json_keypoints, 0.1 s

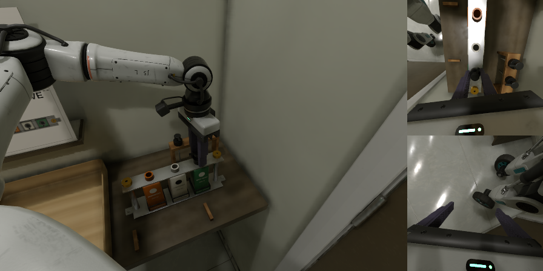R -136 -317 484, 2 35 -94, 89 42 18, 128. L 474 270 945, 0 -1 -100, 42 91 0, 30. Base. Head 32 40. Camera 142 45 1370, 65 41 -64, 53 -85 0
{"right": {"points": [-137.8, -359.4, 596.5, -201.5, -348.6, 471.2, -69.9, -285.8, 497.2]}, "left": {"points": [474.2, 271.1, 1064.8, 484.9, 293.2, 944.7, 463.8, 247.7, 944.9]}, "base": [0.0, 0.0, 0.000], "head": [0.560, 0.699]}

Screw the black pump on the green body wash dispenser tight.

{"left": {"points": [474.0, 271.2, 1064.8, 491.1, 307.7, 944.7, 457.0, 234.0, 944.9]}}
